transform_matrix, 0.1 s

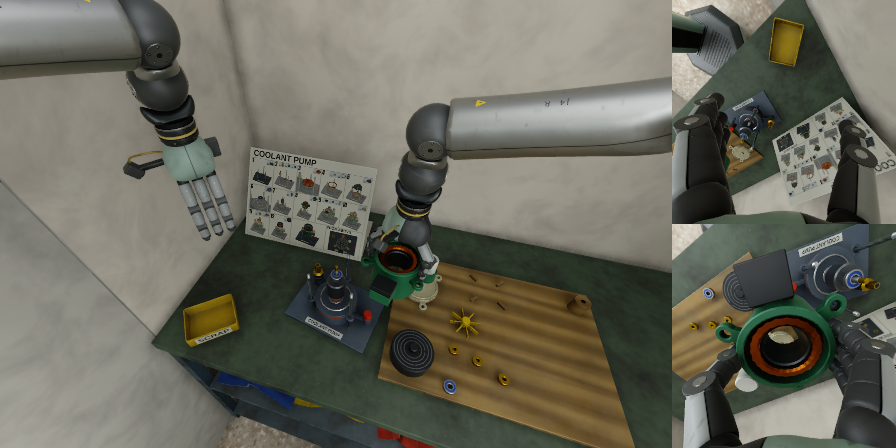R 534 -146 1108, 0 1 -100, 68 73 1, 96, tips 0 -55 146, 23 53 147, 0 59 147, -23 54 147. L 588 244 1225, -1 0 -100, 87 49 -1, 126, tips 0 76 145, 23 -74 147, 0 -74 147, -23 -74 147. Base. Head -1 45. Camera 141 -3 1620, 70 -1 -71, -2 -100 0
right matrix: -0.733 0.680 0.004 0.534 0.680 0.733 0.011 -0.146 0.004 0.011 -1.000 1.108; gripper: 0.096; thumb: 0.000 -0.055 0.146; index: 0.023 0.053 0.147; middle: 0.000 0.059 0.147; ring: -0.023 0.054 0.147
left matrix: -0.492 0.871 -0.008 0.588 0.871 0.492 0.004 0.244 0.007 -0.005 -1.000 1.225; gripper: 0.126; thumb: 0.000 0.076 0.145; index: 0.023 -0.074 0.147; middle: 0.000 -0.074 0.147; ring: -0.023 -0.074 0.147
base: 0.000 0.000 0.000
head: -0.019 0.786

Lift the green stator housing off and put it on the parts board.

right matrix: -0.648 0.761 0.006 0.519 0.761 0.648 0.011 -0.195 0.005 0.012 -1.000 1.100; gripper: 0.081; thumb: 0.000 -0.014 0.139; index: 0.023 0.029 0.146; middle: 0.000 0.038 0.148; ring: -0.023 0.031 0.146
left matrix: -0.492 0.871 -0.007 0.587 0.871 0.492 0.002 0.245 0.005 -0.005 -1.000 1.226
